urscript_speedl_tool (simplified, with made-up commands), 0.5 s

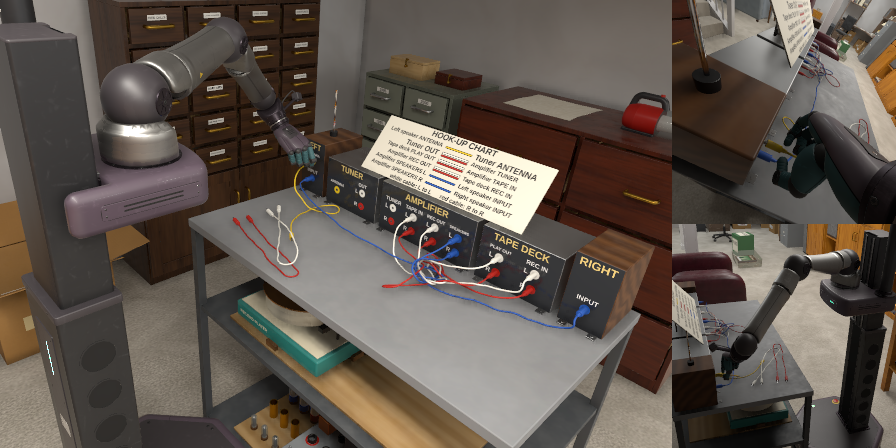R -57 602 1523, 20 96 19, 69 0 -73, 9, tips 17 30 107, 18 64 108, 6 44 71, -10 41 63, -22 39 57. Base. Camera 697, 3 46 89, 100 -6 0

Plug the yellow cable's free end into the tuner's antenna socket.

speedl(in_tool([0.000, 0.001, 0.000, 0.00, 0.00, 0.00]), a=5)
rq_move(227)
set_thumb([0.001, -0.005, 0.000])
set_index([-0.001, 0.006, 0.001])
set_middle([0.000, 0.000, 0.002])
set_ring([0.000, -0.002, 0.005])
set_little([-0.001, 0.000, 0.002])
set_base([-0.001, 0.000, 0.001])
